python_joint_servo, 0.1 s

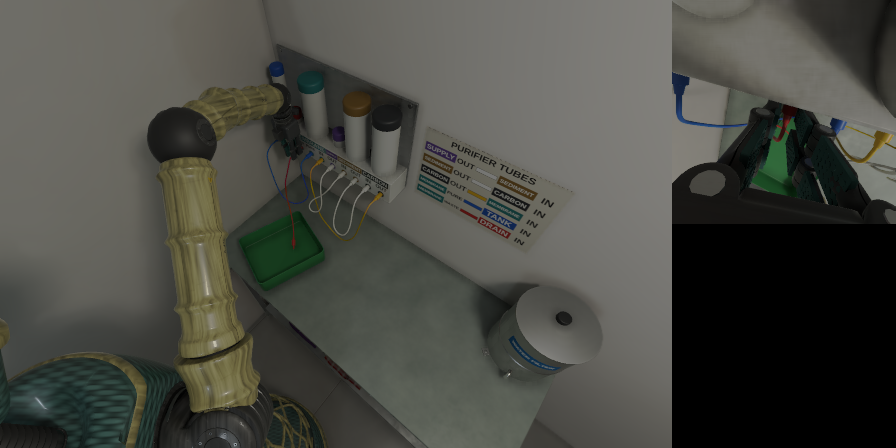R joints 127 -7 -17 71 19 -56 30, 936 -288 337, 5 -5 -100, -70 -71 0, 18. Torso joints 791. Base. Camera 18 -454 1174, 57 3 -82, -5 -100 -7
arm.servo_j([2.212, -0.120, -0.302, 1.231, 0.324, -0.983, 0.516])
arm.gripper.move(0.018)
torso.move(0.791)
base.move(0.000, 0.000, 0.000)

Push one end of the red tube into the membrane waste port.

arm.servo_j([2.224, -0.126, -0.301, 1.244, 0.324, -0.977, 0.516])
arm.gripper.move(0.030)
